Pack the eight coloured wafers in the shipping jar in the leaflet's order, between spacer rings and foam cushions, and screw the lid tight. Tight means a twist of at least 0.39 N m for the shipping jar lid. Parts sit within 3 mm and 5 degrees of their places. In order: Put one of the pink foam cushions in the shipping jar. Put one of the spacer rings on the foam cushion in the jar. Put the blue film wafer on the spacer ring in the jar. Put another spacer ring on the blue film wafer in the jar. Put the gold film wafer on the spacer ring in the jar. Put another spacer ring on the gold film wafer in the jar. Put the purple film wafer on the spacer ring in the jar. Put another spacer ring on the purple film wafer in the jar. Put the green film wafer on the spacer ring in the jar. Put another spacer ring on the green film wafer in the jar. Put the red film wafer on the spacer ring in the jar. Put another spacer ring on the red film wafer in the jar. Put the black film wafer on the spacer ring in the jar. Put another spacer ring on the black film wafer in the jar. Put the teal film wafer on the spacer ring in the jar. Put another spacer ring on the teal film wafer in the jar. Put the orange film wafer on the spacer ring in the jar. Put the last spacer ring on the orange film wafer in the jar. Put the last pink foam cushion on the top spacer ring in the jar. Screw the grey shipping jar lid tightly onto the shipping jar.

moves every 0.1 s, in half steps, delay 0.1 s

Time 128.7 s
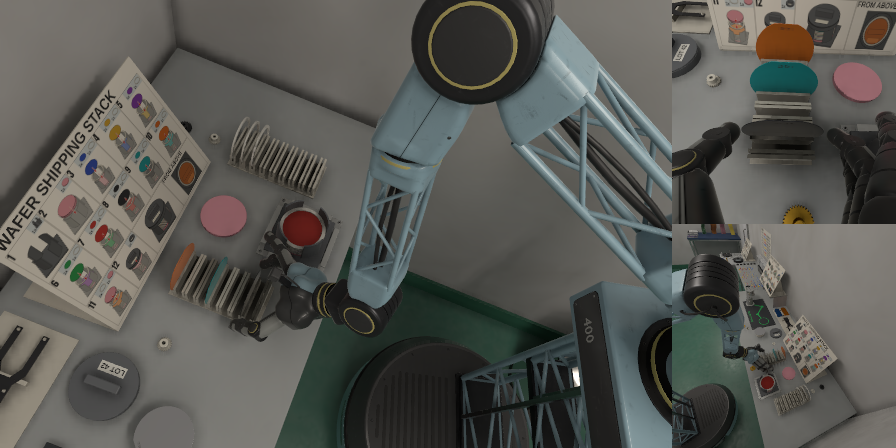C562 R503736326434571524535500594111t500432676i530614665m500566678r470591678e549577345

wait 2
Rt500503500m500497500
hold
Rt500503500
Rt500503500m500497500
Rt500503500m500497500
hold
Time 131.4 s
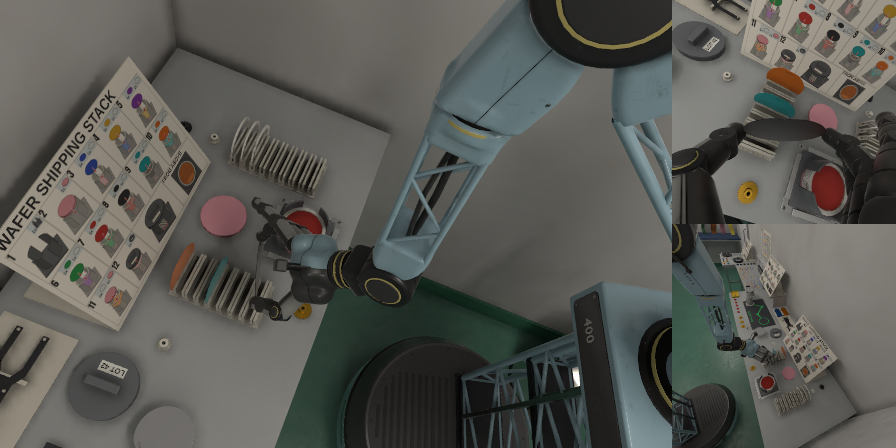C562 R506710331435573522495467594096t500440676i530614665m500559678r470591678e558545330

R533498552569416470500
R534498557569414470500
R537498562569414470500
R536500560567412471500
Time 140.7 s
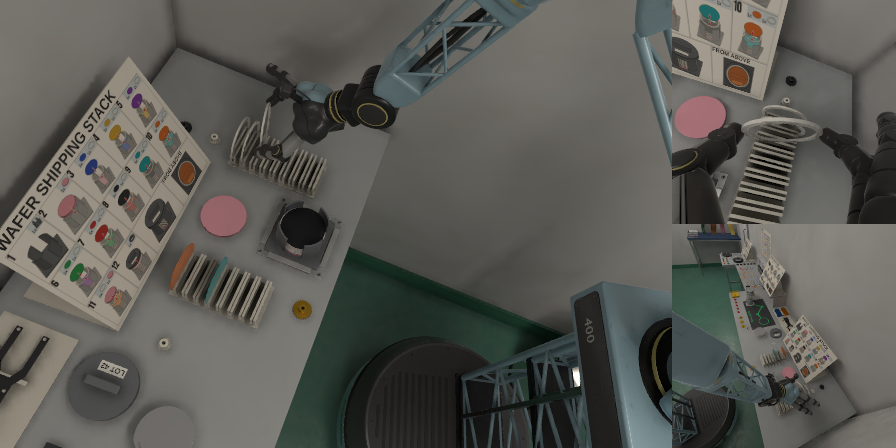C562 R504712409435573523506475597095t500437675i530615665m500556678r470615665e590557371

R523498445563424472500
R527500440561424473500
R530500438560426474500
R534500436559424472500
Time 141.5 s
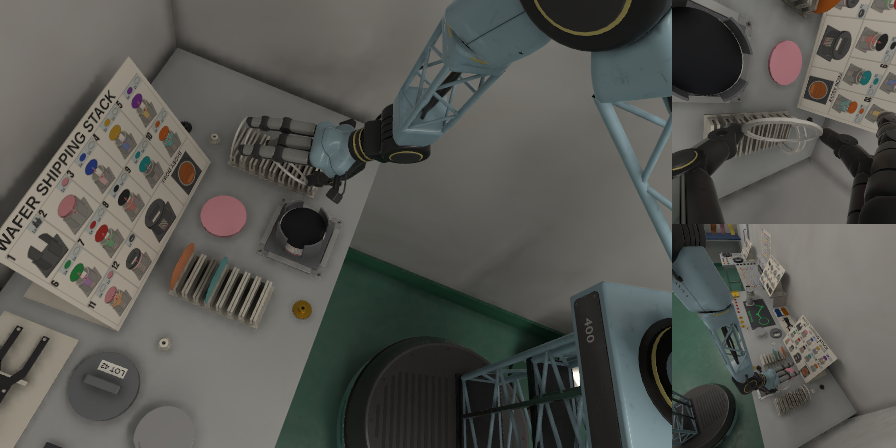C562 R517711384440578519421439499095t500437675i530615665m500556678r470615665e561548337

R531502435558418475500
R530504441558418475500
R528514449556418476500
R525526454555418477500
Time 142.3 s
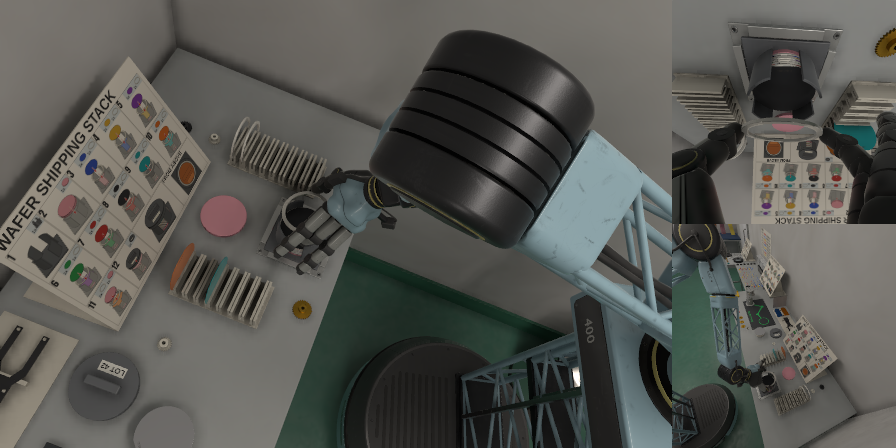C562 R528721365446583515471498404095t500437675i530615665m500556678r470615665e535564301

R502522499
hold
hold
hold
R500502500
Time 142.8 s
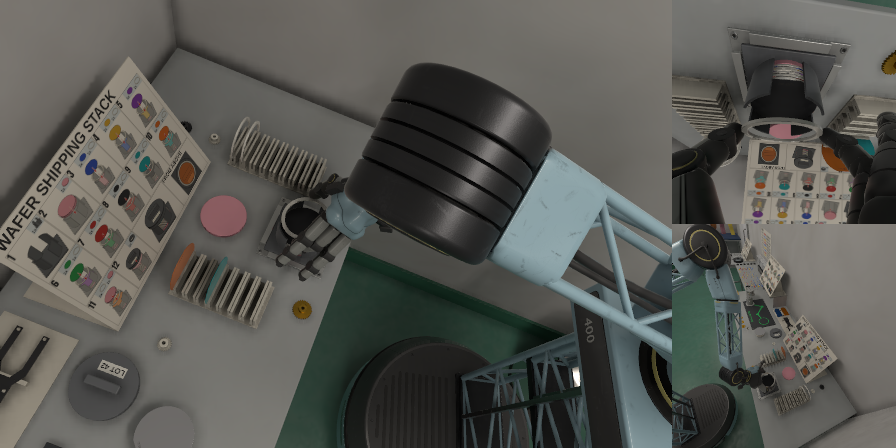C562 R528725364446583515473500404095t500437675i530615665m500556678r470615665e532571300

R499506498
R499512498
R500518500501500502500
R503524501502500506500
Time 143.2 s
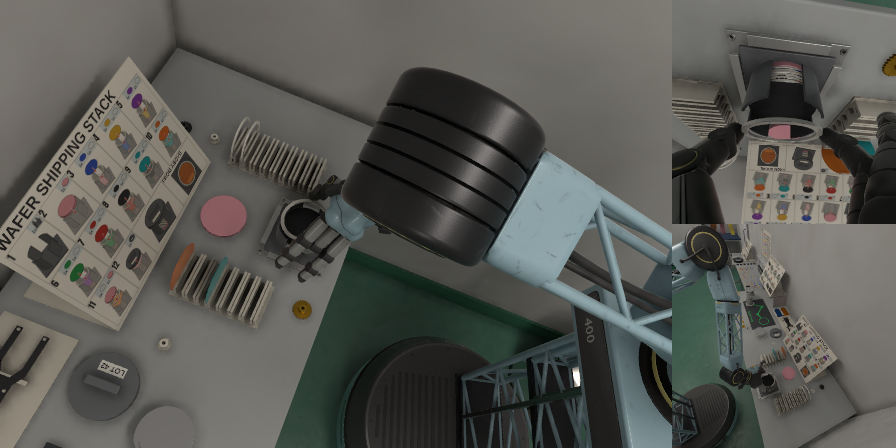C562 R527727364446583515473500404095t500437675i530615665m500556678r470615665e532572300

R504530499503500512500
R504536499505500518500
R503536498507500524500
R502528499506500520500
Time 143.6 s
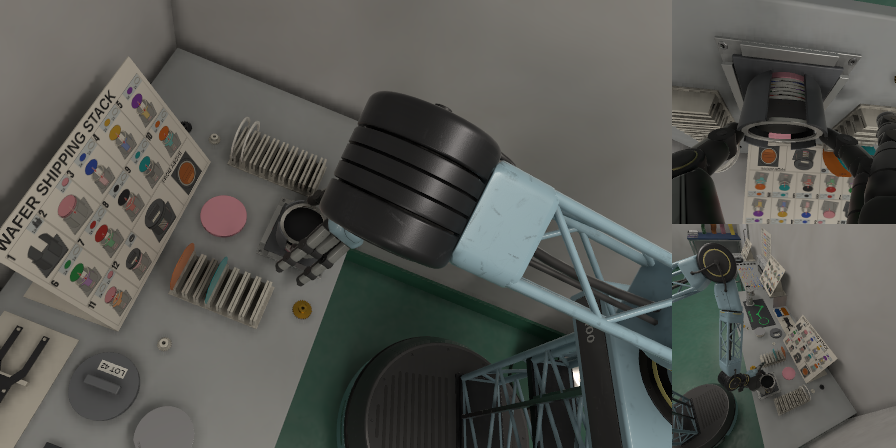C562 R528733364439577517473500404095t500437675i530615665m500556678r470615665e529581303

R503516501505500514500
R502506499
hold
hold
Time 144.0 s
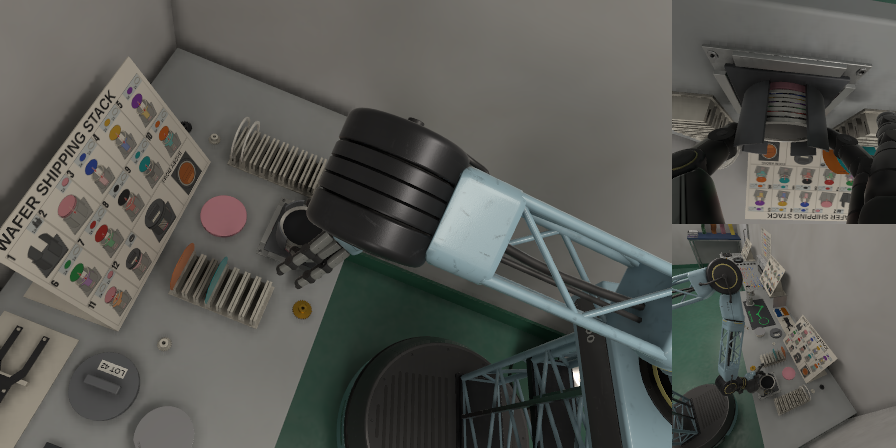C562 R528736364432571519473500404095t500437675i530615665m500556678r470615665e527591306

Rt500502500m500497500r500499500
Rt500501500m500499500r500499500
Rt500499500m500501500r500501500
R500496500
R500482500t500499500m500501500
R500460500t500499500m500501500
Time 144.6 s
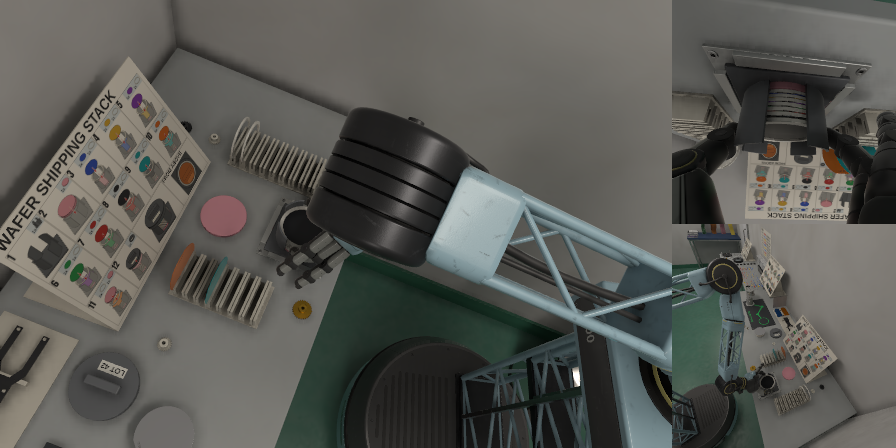C562 R528736364432571519473500404097t500436675i530615665m500557678r470616664e527591306

R499430498498502501500t500496500m500503500
R497406495492506503500t500494500i500503498m500508500r500502498e523406477
R490398492478522507500t500494500i500506495m500509500r500505496e523404455
R483410485462540511500t500497500i500507494e521414442
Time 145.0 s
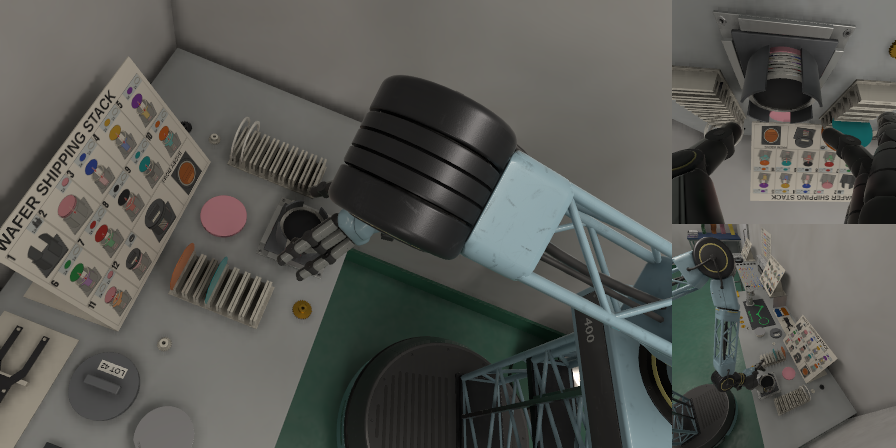C562 R528720364432571519469496405106t500433676i530617664m500562678r470615665e530578304

R470442477444560517500i500506495e531416474
R461472471430574518500i500505496r500505496
R451490468425580522500r500505495
R444496461425580522500
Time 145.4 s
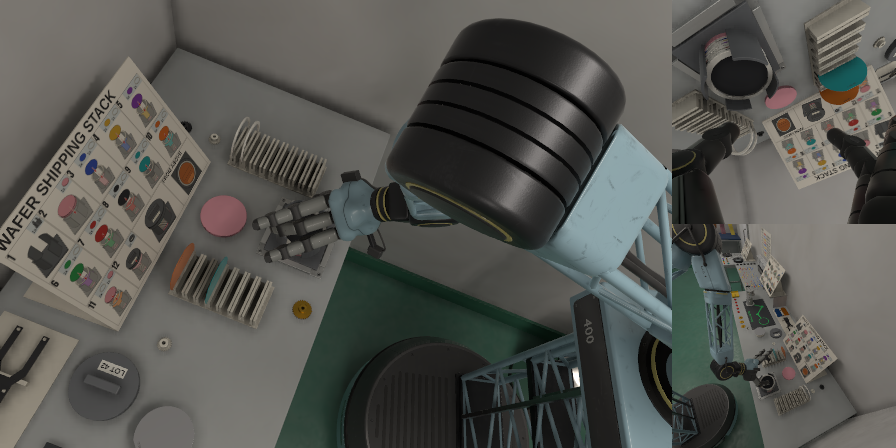C562 R521710359432571520435456438112t500431676i530624657m500566678r470621661e537560299

R437498451424582523500r500504496
R436498449422582524500r500503497
R436498449422582524500r500503497
R435500450422582524500
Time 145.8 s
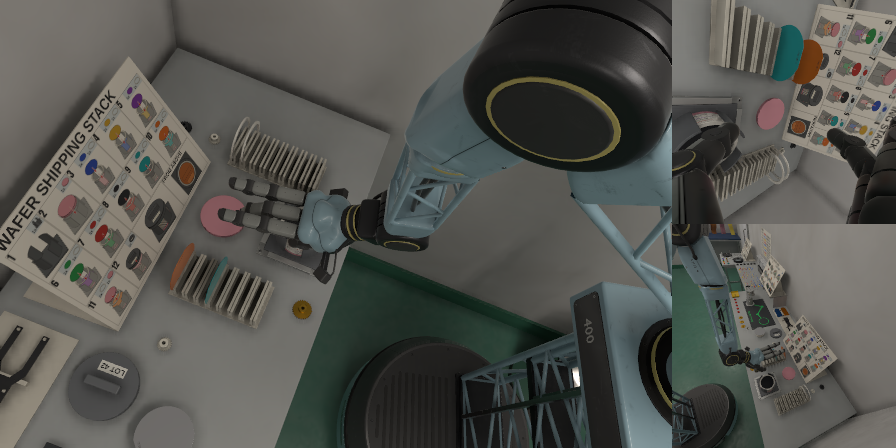C562 R508710349433571522431429515112t500431676i530625657m500566678r470620661e547548309

R436500449422582524500r500503497
R437500451423582526500r500503497
R444498456424582527500r500503497
R451502461424582527500r500503497
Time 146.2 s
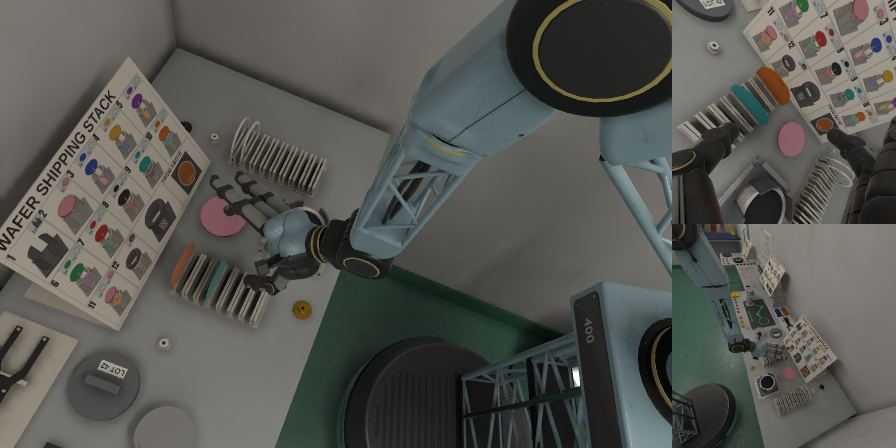C562 R495710339434571524475449582112t500431676i530625657m500566678r470617663e553545318

R461510468430574526500
R471524476441562521500r500505496
R481550486460542515500r500506495
R490574492478524510500e473580545
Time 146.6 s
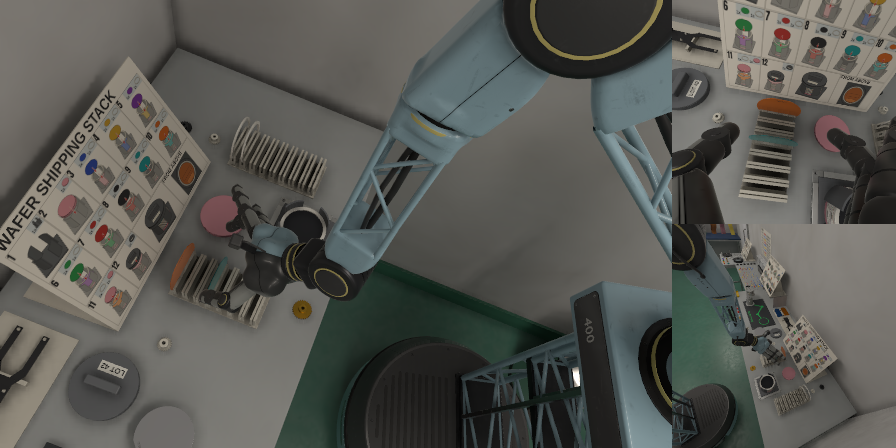C562 R487713333435572525528492596112t500431676i530625657m500566678r470617664e556550331

R495590496491508504500r500505496e464592532
R499590498r500505496e464590522
R503572501r500505496
R503548501r500503497
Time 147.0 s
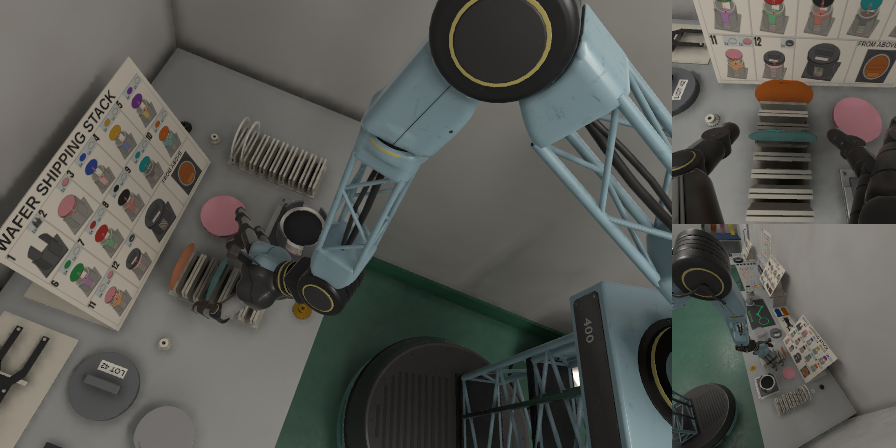C562 R486731332434572524535500594112t500431676i530625657m500566678r470622660e549567338

R503524501
hold
hold
R500498500
Rt500502500m500497500
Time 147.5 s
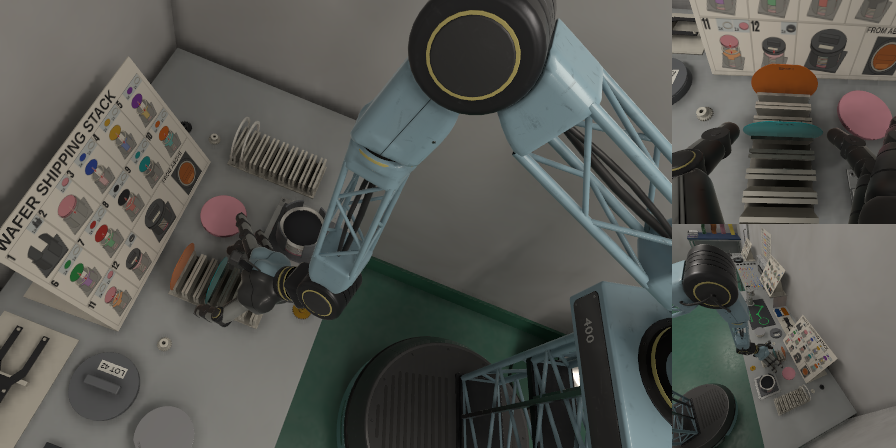C562 R486735332434571524534499594112t500431676i530625657m500566678r470624657e547573339

R498502501t500505500m500494500
R498506501t500509500
Rt500509500m500494500
Rt500502500m500494500
Rt500500501
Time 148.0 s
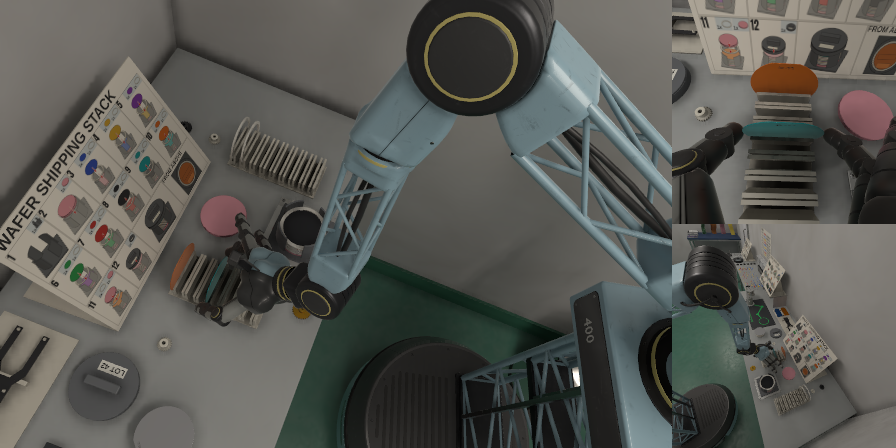C562 R486736332434571524534499594100t500438676i530625657m500561678r470624657e547574339

Rt500497501i500499501r500498501
Rt500499500i500497502r500496504
Rt500503500i500496503m500496501r500494505
Rm500495501
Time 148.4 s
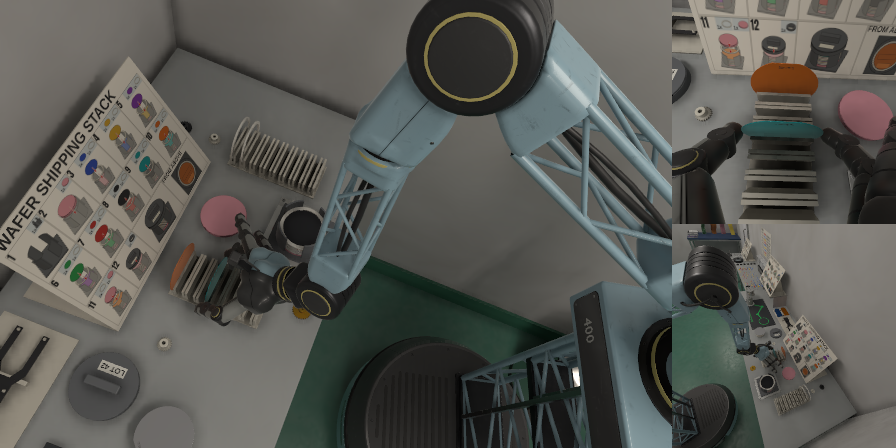C562 R486736332434571524534499594098t500436676i530623658m500557678r470623658e547574339

Ri500495504
Rr500497502
R500492500m500496500
R500482500i500498502
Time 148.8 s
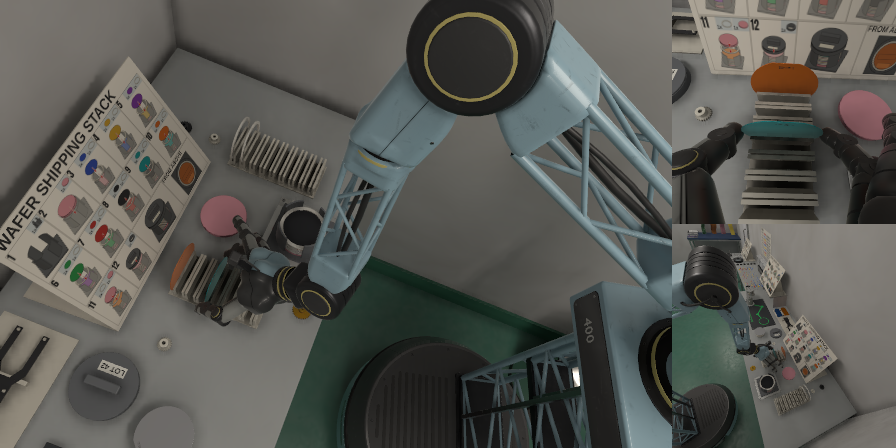C562 R486736332434571524534499594096t500437676i530618662m500556678r470617663e547574339

R500464500
R500448500
R500434500
R501428502
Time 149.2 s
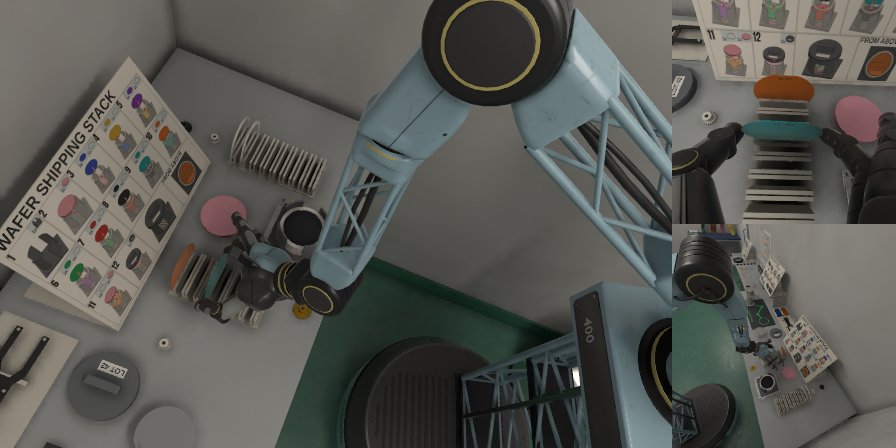C562 R486730332434571524534499594096t500437676i530616664m500556678r470616664e549568338

R505428504509490496500
R510432508520476491500
R516446513536456482500
R526460521552440477500
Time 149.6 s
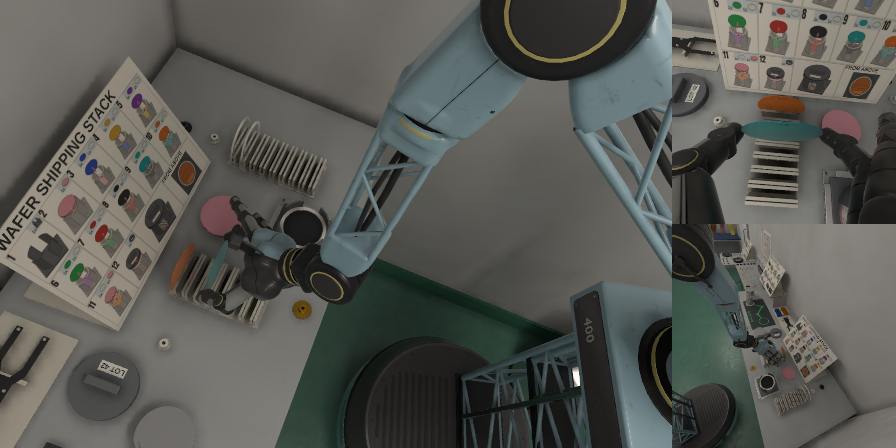C562 R487715333434572524526492596096t500437676i530616664m500556678r470616664e555553333

R536478531563426472500
R545490537566418469500
R552498544569414470500
R560500549569414470500
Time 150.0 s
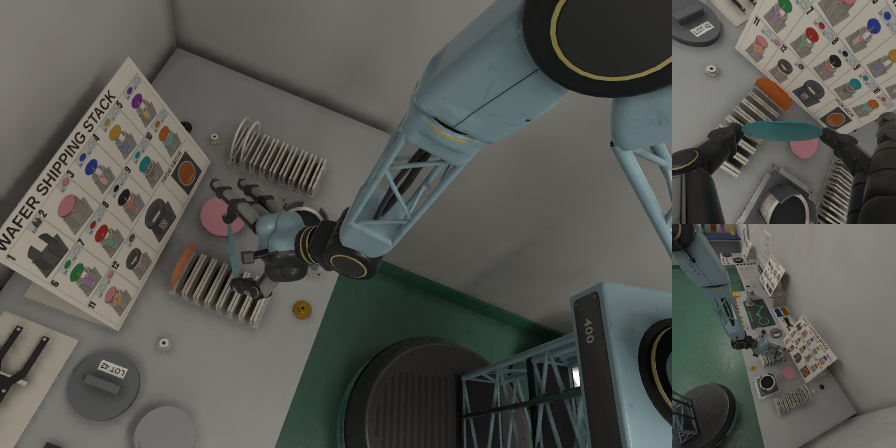C562 R494709339437574521473453584096t500437676i530616664m500556678r470616664e555543321

R563498549569414470500e481496447
R563498549567412471500e478502450
R564500548566412472500
R563500549566412472500
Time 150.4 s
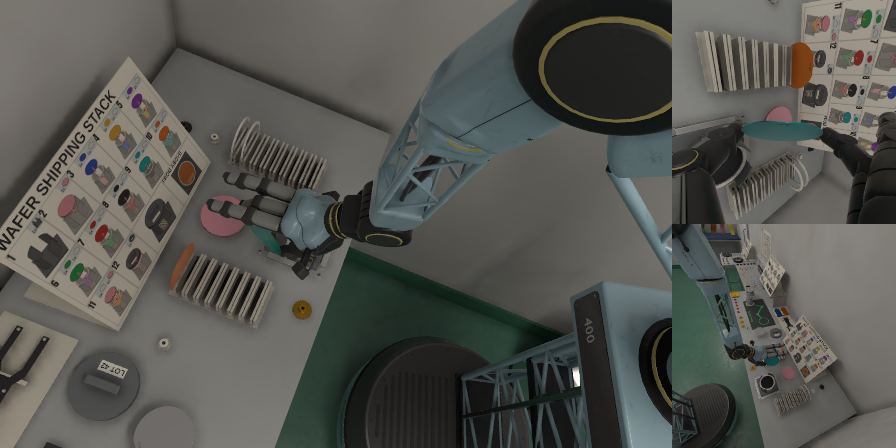C562 R507709349439577519425437519096t500437676i530616664m500556678r470616664e552542311

R560500549564410473500
R556504544564410473500
R549518539562412474500
R540534531559414477500
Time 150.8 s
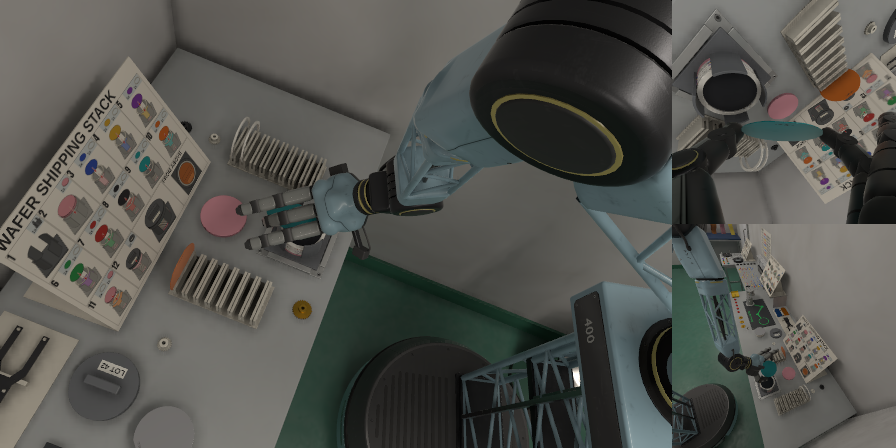C562 R520709359443580516429461442096t500437676i530616664m500556678r470616664e546547303

R530554523548428482500
R521566517534446486500
R512562511522470493500
R505546504511488498500
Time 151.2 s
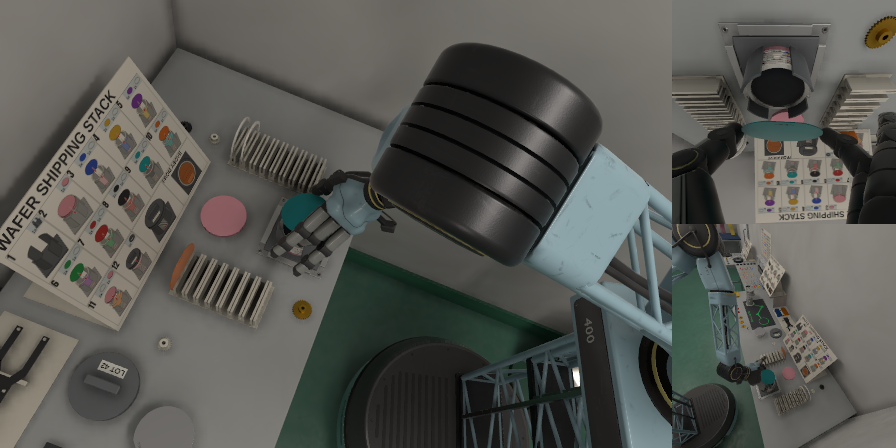C562 R527719364446583514468496405096t500437676i530616664m500556678r470616664e534566297

R503524501
hold
hold
hold
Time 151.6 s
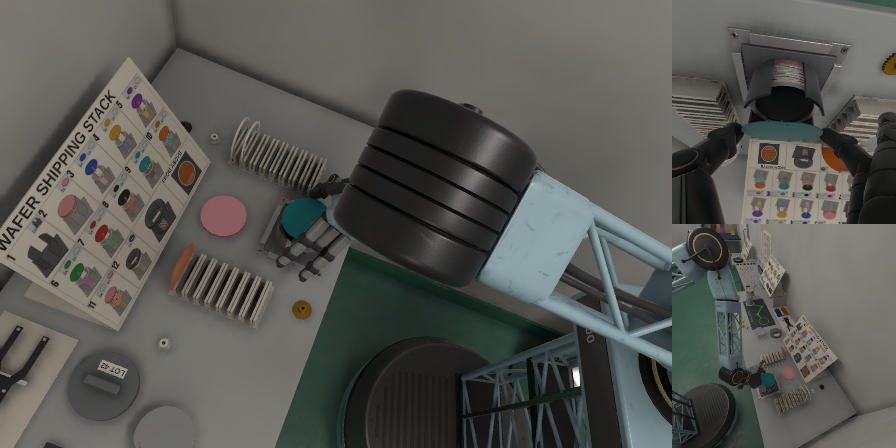C562 R528726364446583515473500404096t500437676i530616664m500556678r470616664e531573297

R499502498
R499506498
R499512498
R500518500
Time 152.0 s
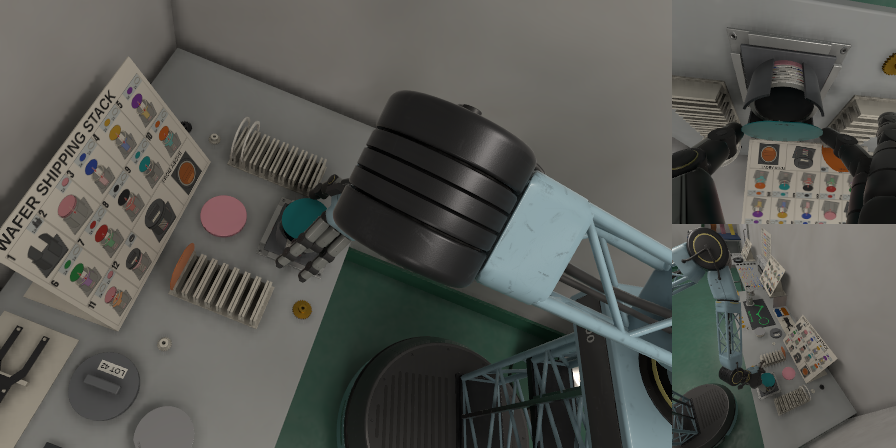C562 R528726364446583515473500404096t500437676i530616664m500556678r470616664e530574297

R500524500502500506500
R503528501503500515500
R504532499506500523500
R504532499507500524500
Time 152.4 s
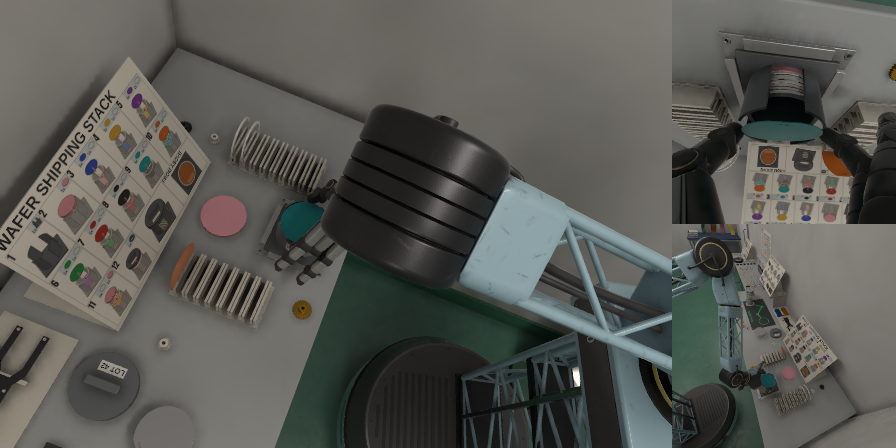C562 R528731364442580516473500404096t500437676i530616664m500556678r470616664e528581299

R504526499506498520500
R504516499505498514500
R502506499503500508500
hold
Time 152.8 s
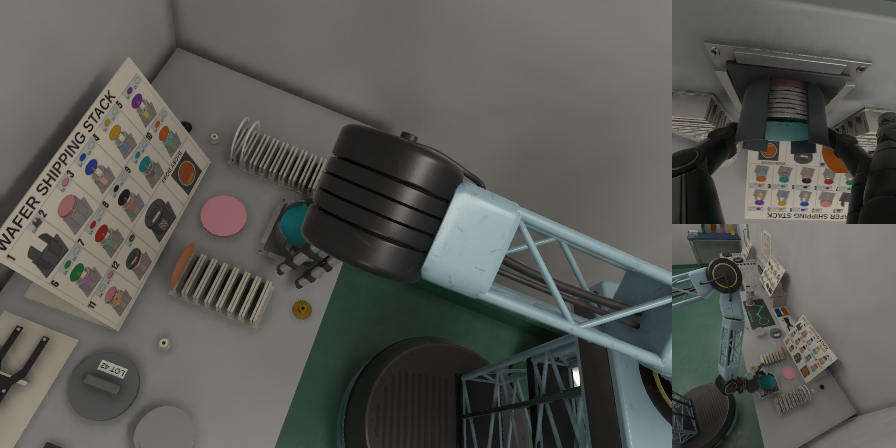C562 R528736364432571519474500404096t500437676i530616664m500556678r470616664e526593303

hold
hold
Rt500502500i500501499m500497500
R500498500t500501500i500500499m500499500
Rt500499500i500500501m500501500
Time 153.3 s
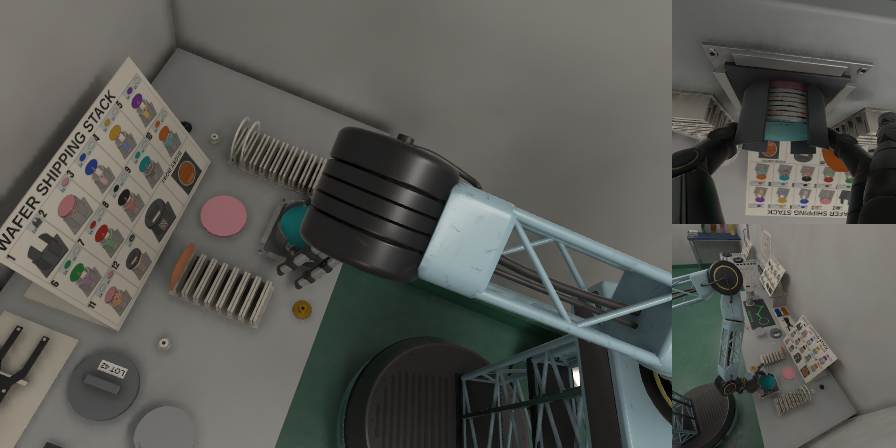C562 R528736364431570520473501404096t500437676i530616664m500556678r470616664e526594304

R500496500
R500482500t500499500m500501500
R500460500t500498500m500501500
R500430500497502502500t500496500m500503500
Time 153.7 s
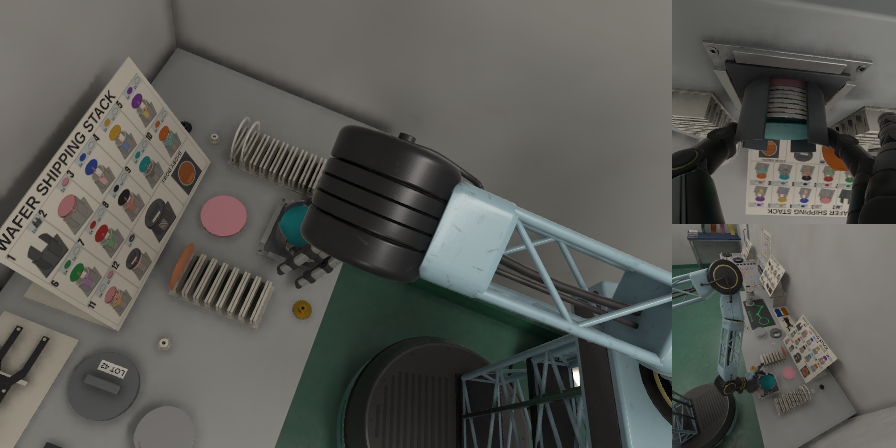C562 R528734364431570520473501404099t500436676i530616664m500558678r470616664e526592303

R498408504491508504500t500494500i500503498m500508500r500503498e524404489
R492408513477524506500t500496500i500506495m500508500r500506496e540386509
R484424523461540510500t500498500i500507495r500507495e553384539
R476454536444558514500i500506495r500505496
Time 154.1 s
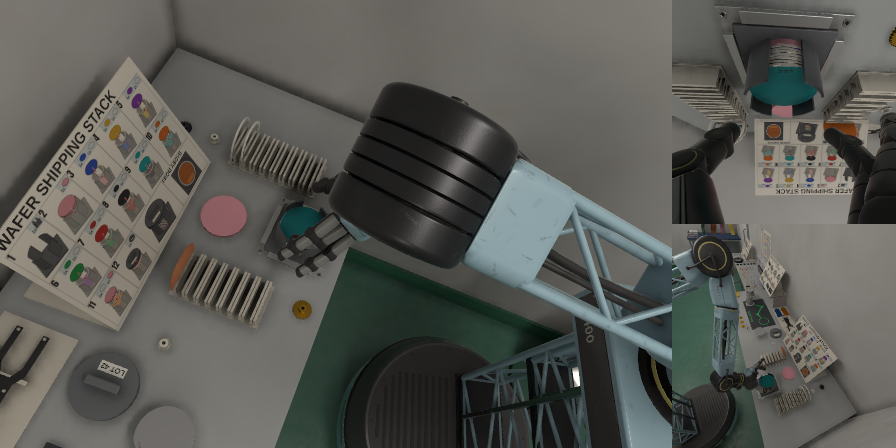C562 R527718365431570520466493406109t500431676i530618662m500564679r470619662e531574303

R474482547433568519500
R467494554431572520500
R464496561433570519500i500501499r500501499
R462496562433568519500
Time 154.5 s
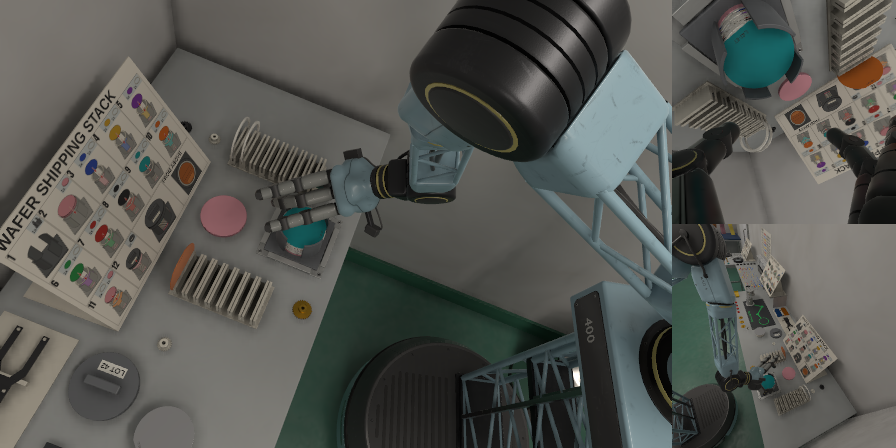C562 R522712374432570521433452444111t500431676i530624658m500566678r470624658e544558319

R462498565433568519500
R460498569434568521500r500502498
R458498567434568521500
R460498566434568521500
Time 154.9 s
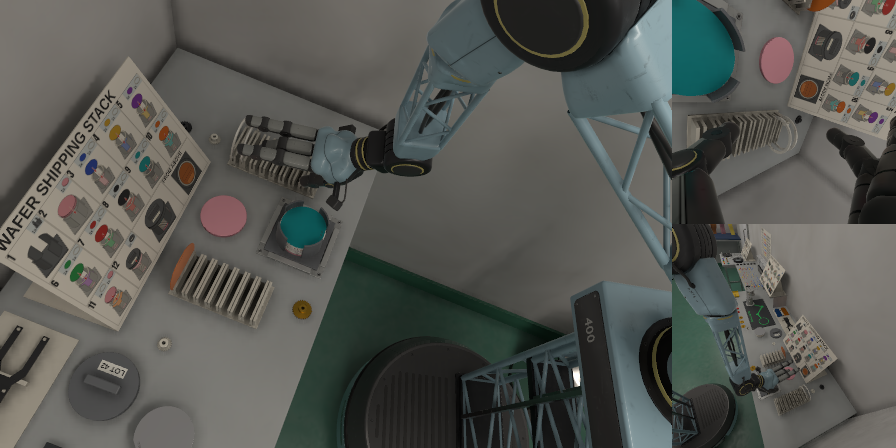C562 R513712388432570522430430509112t500431676i530625657m500566678r470623659e558552338

R461498567434570521500
R461498567434572521500
R460498566431574523500e571518580
R464500561429578527500e578526582
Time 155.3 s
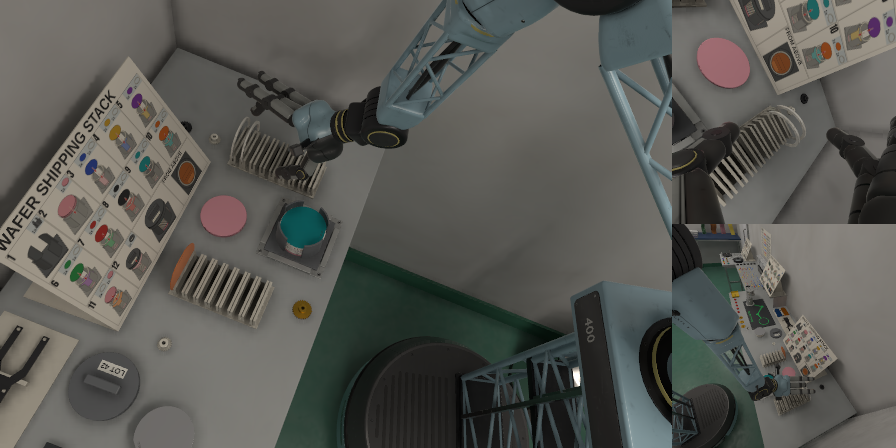C562 R505712402434571523462441571112t500431676i530625657m500566678r470623659e573553355

R470504552430578526500e580532581
R476510543436570524500e568538572
R481524530450554519500e545544556
R490552517467534513500e518558544
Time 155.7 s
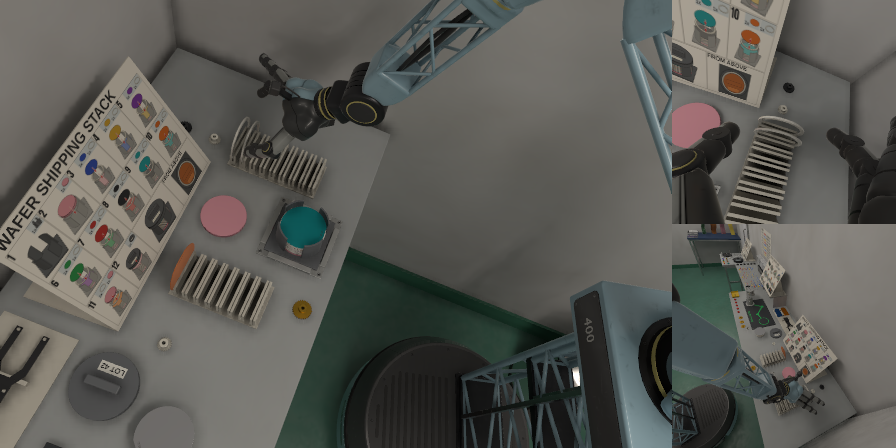C562 R498713413434571525518483597112t500431676i530625657m500566678r470623659e588559371

R496574508483518507500e495568532
R497586502
R500582500
R500560500
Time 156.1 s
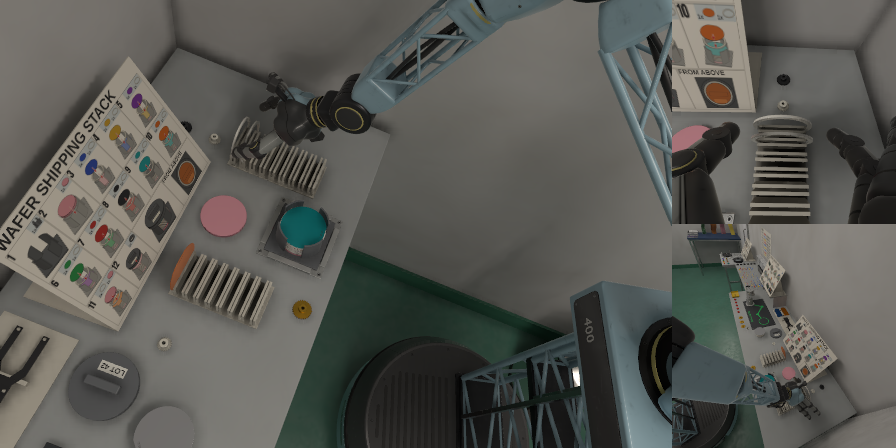C562 R496726416434571524535500594112t500431676i530625657m500566678r470623659e589572378

R502536499
R501516497
hold
hold
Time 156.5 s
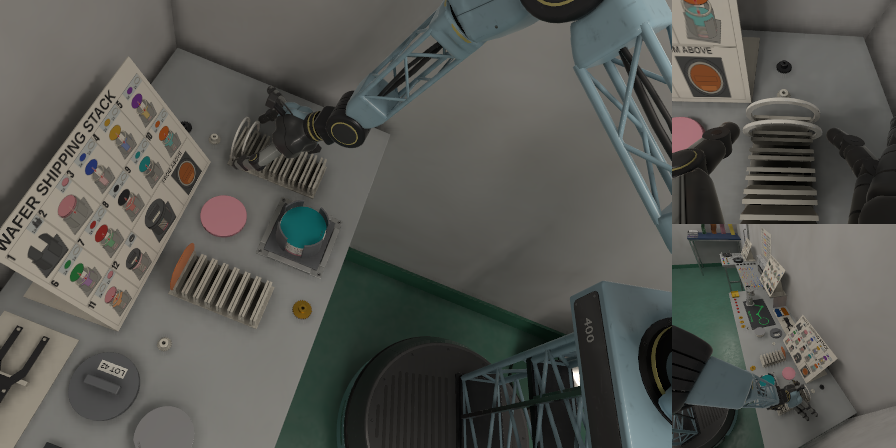C562 R497735416434571524534500594112t500431676i530625657m500566678r470623659e586580380

hold
hold
R500502500t500501500r500502498
R501504502t500505500m500496500
R501504502t500508500m500493500
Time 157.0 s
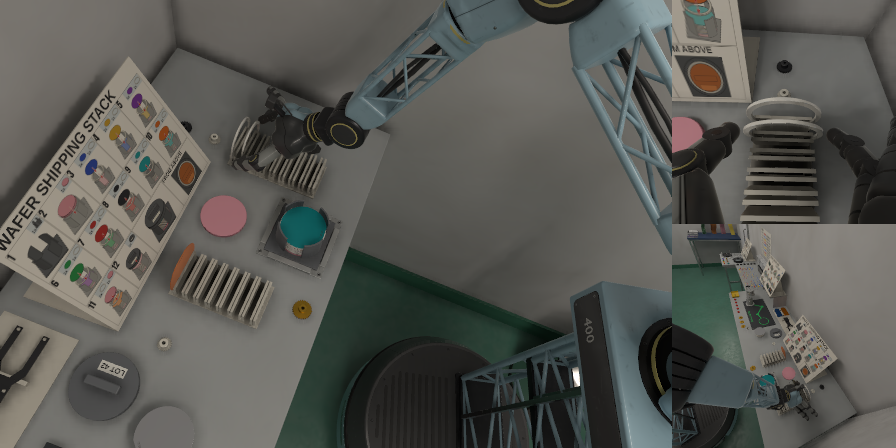C562 R497736416434571524534500594111t500431676i530625657m500566678r470623659e586580380

Rt500510500m500490500
Rt500501500i500498502m500498500r500501499
Rt500496500i500500499m500500499r500503497
Rt500496500i500499500m500498500r500503497
